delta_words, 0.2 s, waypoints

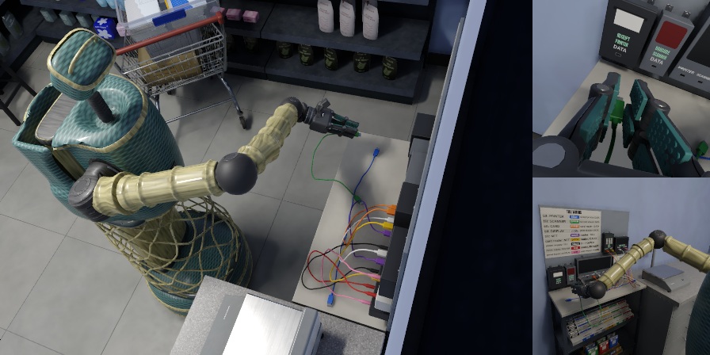R 98 1369 1067, 91 36 -22, -24 -1 -97, 15. Base. Camera 1503, -13 83 54, 99 15 0

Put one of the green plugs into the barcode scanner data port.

R right 25 down 19 near 45 cw 3 tipright 1 close 15 B500500500
